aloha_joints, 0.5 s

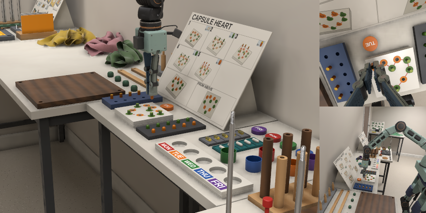R joints 13 58 19 81 -23 45 19, 615 -14 72, 1 0 -100, -8 -100 0, 7. Torso joints 436. Base. Camera -197 -1340 535, 51 80 -32, 84 -54 0
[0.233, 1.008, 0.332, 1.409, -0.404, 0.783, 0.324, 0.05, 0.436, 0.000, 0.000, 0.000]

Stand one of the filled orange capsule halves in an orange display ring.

[0.284, 0.991, 0.325, 1.459, -0.407, 0.756, 0.285, 0.00, 0.436, 0.000, 0.000, 0.000]
